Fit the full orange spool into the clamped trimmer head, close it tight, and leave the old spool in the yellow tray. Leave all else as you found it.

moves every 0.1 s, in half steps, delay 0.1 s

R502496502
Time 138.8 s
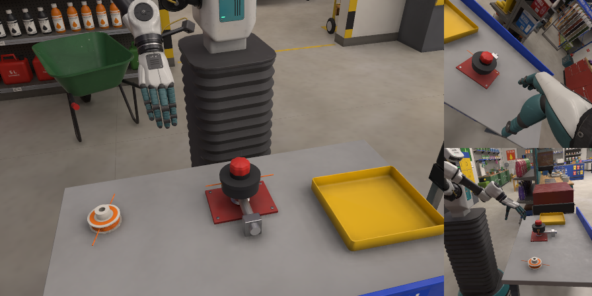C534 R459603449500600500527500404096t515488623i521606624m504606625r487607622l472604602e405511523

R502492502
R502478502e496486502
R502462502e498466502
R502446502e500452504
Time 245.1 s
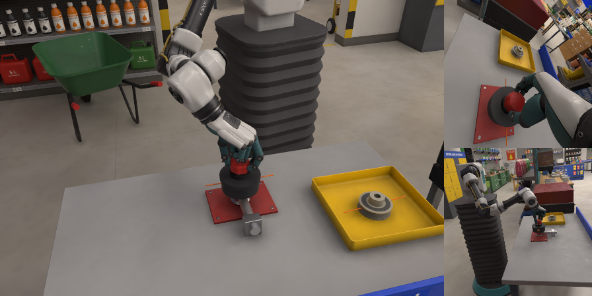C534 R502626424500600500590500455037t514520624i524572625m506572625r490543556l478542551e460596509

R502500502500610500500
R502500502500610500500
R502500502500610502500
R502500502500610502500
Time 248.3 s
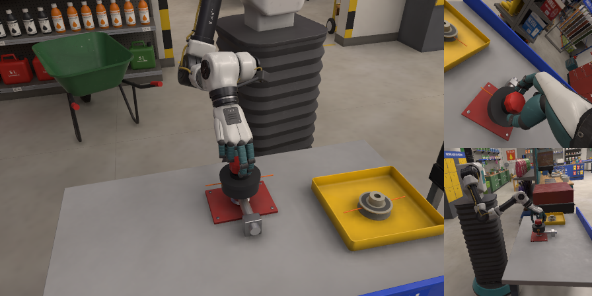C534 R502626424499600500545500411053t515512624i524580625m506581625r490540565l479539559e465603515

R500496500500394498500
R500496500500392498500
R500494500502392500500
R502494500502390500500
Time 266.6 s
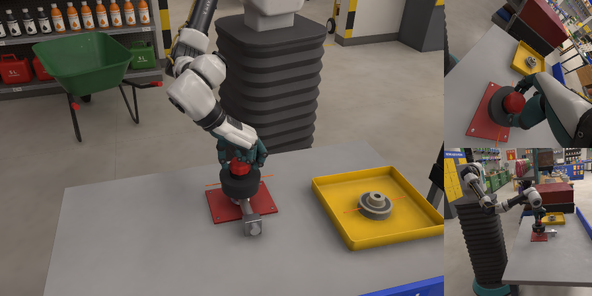C534 R502627423500600499597500523053t515513624i524580625m506581625r490540566l479539559e475589491

R501494504502472500500
hold
hold
hold
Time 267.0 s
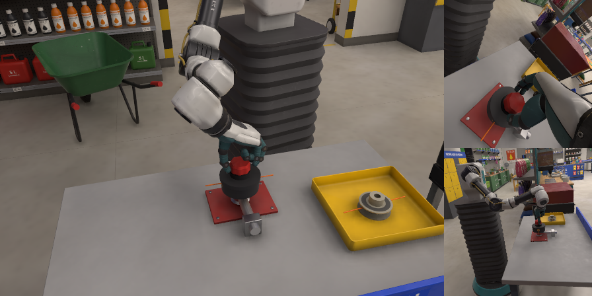C534 R502627424501600500591499542053t515513624i524580625m506581625r490540566l479539559e478588488

hold
Rt500505500i500495500m501495500
R502496500500502502500
R502496502t500505500i500495500m500495500
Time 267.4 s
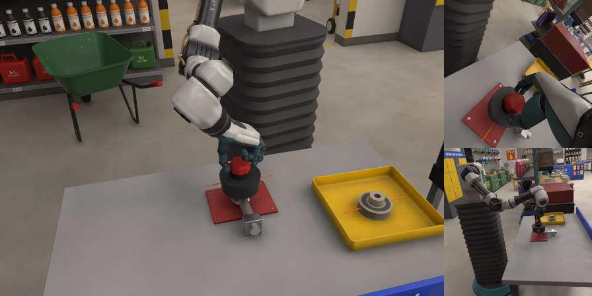C534 R502627424500600500591499542048t515515624i524578625m506578625r490540566l479539559e479588488

R502496502498504500500t500504500i500495500m500495500
R501498504500506500500t500504500i500495500m500495500
R499496504500510500500t500499500i501500500m500495500
R499496504500522500500t501505499i500497499m500498499
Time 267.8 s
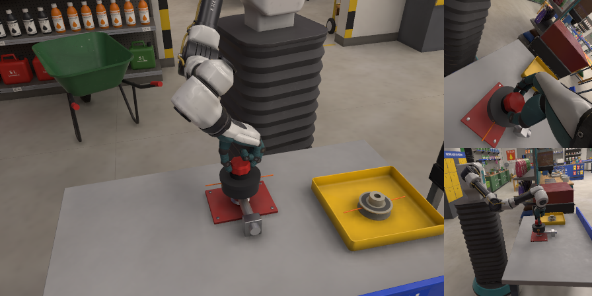C534 R502627423500600500592500539041t514518624i524574626m507573625r490540566l478539559e478588489

R500498502500542500500t502516497i499492499m500494498r500500498l500500498
R500498502500572500500t503527493i498487497m499489496r500500497l501500497
R500496502500598500500t503528493i498486497m499487496
R499496504498610500500t503528493i498484497m499486496r500500497l501501497
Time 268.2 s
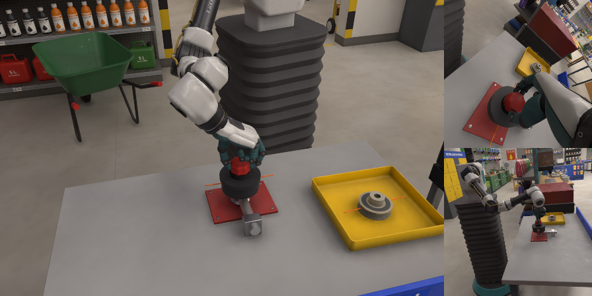C534 R502627423500600501600500502038t515520624i524574625m506573625r490540564l479539557e466593499

R501496504498608500500r500500497
R504498503500608500500m500485495l500500498
R504498503500610500500i498484496r500500497l500500498
R504498503500610502500
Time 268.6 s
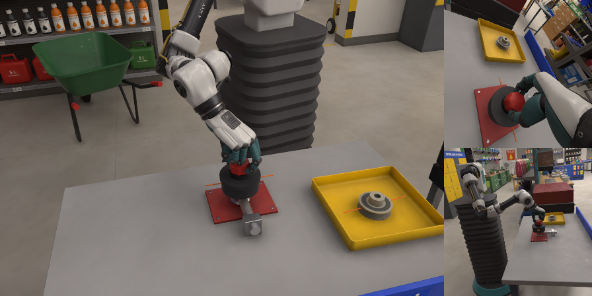C534 R502627423500600500579500439037t515521624i524574626m506573625r490540561l479540555e460598510

R502498502500608502500r500501497l500501498
R502498502500608502500
R502498502500608502500
R502498502502612502500r500501498l500501499
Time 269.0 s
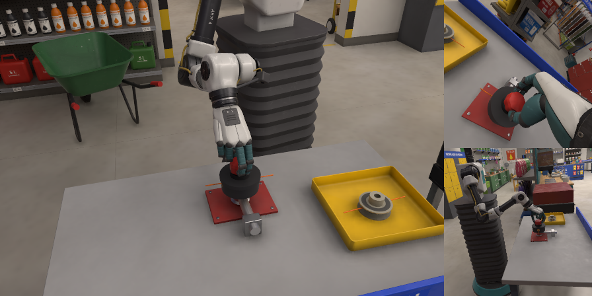C534 R502627423501600499505499400037t515520624i524573625m507573625r490541558l478541552e484610519

R502498502502616502500
R504498503502618502500
R504498503502618502500t503528492r500502499l500500499
R504498501502618500500
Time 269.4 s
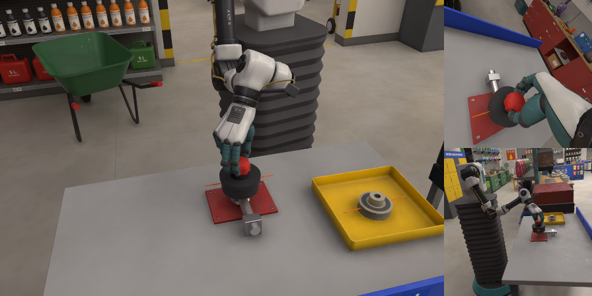C534 R502627424501600499431500428037t515520624i524573625m507573625r490542556l478542551e506609513

R504496501504618501500
R504496503504598501500
R504496503502554502500
hold
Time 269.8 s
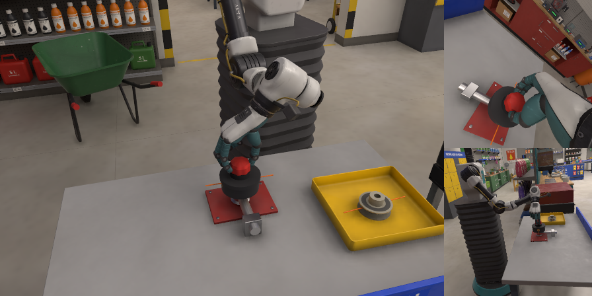C534 R502627423500600499400500492037t514520624i524573625m507572625r490543556l478542551e513600502

hold
Rt504523495i499488498m499489497
R504496503502498498500t501509498i500495499m500496499
R504496503502494500500t499499500i500501500m500501500
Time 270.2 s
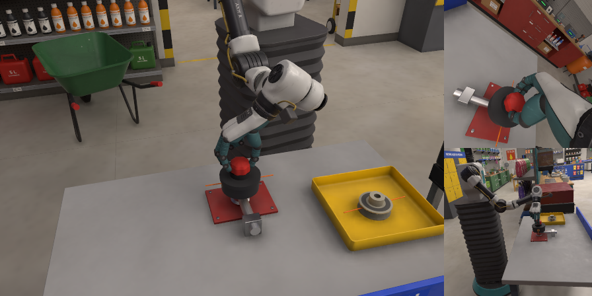C534 R502627424500600499400500494038t514520624i524573625m506573625r490543556l478542551e513600501

R502496502500484500500t499497500i500503500m500503500
R502496502500450500500t499495500i499504500m500504500
R502498502500414500500t500493500i500507500m500507500r500499502l500499501
R501498504500396500500t501495500i500504500m500505500r500498506l501498505
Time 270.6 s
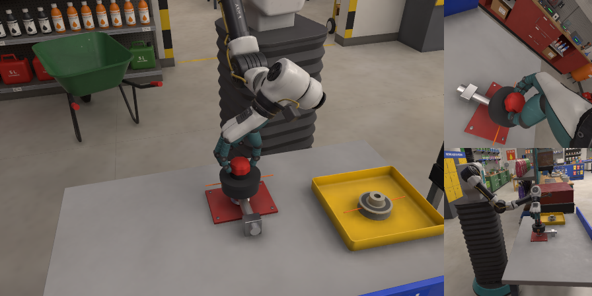C534 R502627423500600500404500471046t513516624i524577625m506577625r490543556l478542551e511605508

R499496504498392500500r500498504l501499504
R500496502498392500500t501500500r500499507l501499506
R500496502500392500500r500499505
R502496502500392500500r500499505l500499504
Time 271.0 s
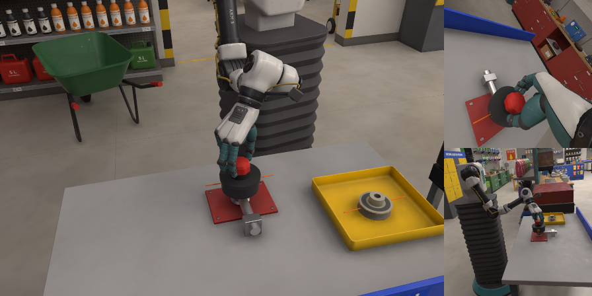C534 R502627423500600500452500413053t514512624i524581625m506581625r490541563l479540556e496611518

R502496502498392500500r500500502l500500502
R502498502500392500500
R502498502500392498500
R502496502500392498500
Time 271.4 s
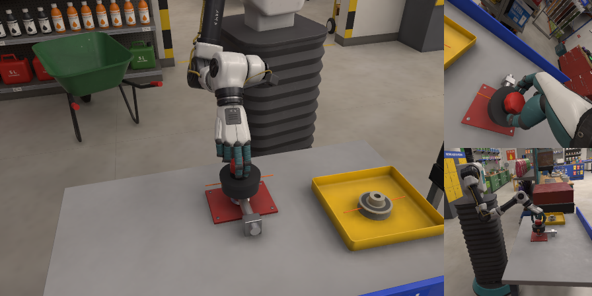C534 R502627424499600500527500404053t515513624i524581625m506581625r490541566l478539559e471606517

R502496502500392498500
R502496500500392498500
R500496500502392498500
R500496498502392500500
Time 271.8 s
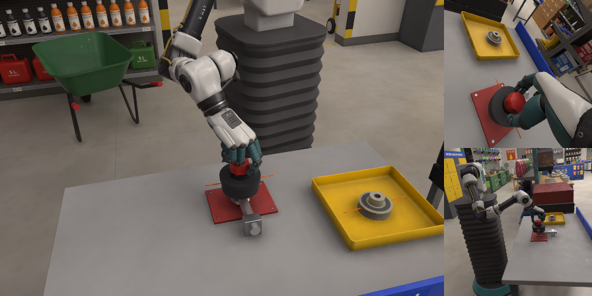C534 R502627424500600499586500449053t515513624i524581625m506581625r490541566l479539559e461596507

R500496498500392500500
R502496500500392498500
R502494502500398498500
R503494505502434500500
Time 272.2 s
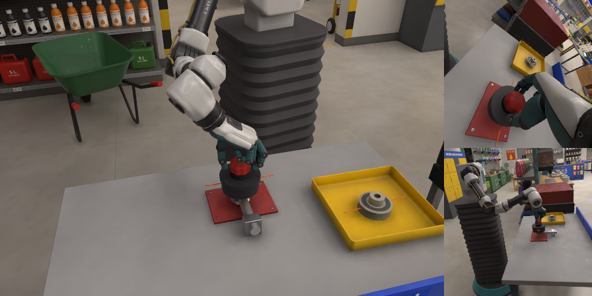C534 R502627423501600499597500523053t515513624i524581625m506581625r490541566l479539559e475589491

hold
hold
R497496504
hold
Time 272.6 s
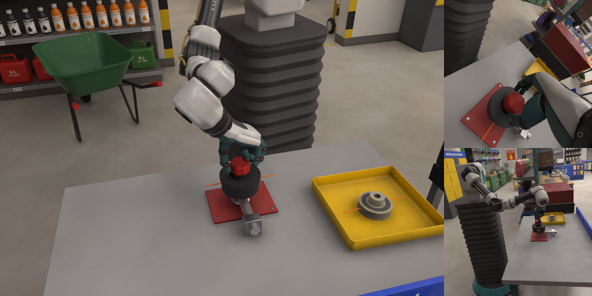C534 R502627424500600500591500542053t515513624i524581625m506581625r490541566l479539559e479588488

Rt500505500i500495500m500495500
hold
R502496502498502500500t500505500i500495500m500495500
Rt500504500i500495500m500495500
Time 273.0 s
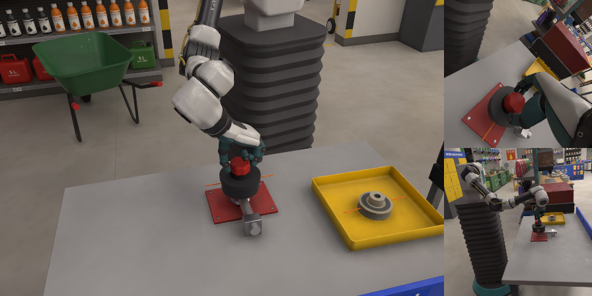C534 R502627423500600500591500542045t515516624i524576625m506576625r490541566l479539559e479588488

R499496504500504500500t500499500i500495500m500495500
R501496504500508500500i500494500m500495500
R502498502500518500500t501506499i499497499m500498499
R500498502500530500500t502518497i499493498m500494498r500500498l500500498
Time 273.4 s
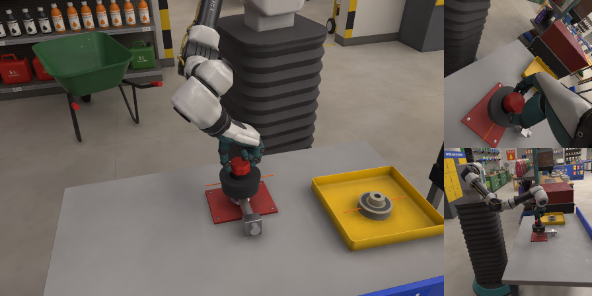C534 R502627424500600500593500538042t514515624i524572626m506572626r490541566l479539559e477589490

R500496502500556500500t503528494i498488497m499489496r500500497l501500497
R500496502500586500500
R501496504500606500500t502527493i498485497m500487496r500500497l501501497
R501496504500610500500r500500497
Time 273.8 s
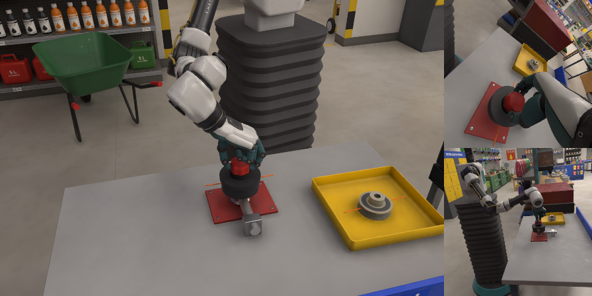C534 R502627423500600500600500492038t515519624i524573625m506572625r490541563l479539557e464594501

R504496503500608500500i498485496l500500498
R504498503500608500500r500500497l500500498
R504498503498610500500
R502496502498608500500t504527493r499501497l500501498
